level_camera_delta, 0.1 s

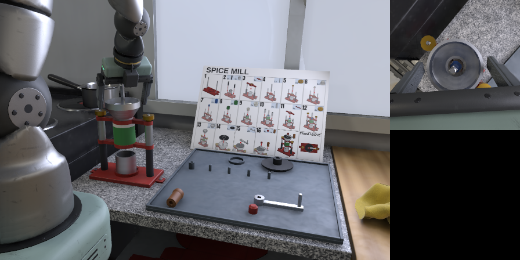R -185 200 870, -22 89 40, 88 1 47, 105. Camera 414, 0 30 95, 100 -1 0

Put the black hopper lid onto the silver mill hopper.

R500495500
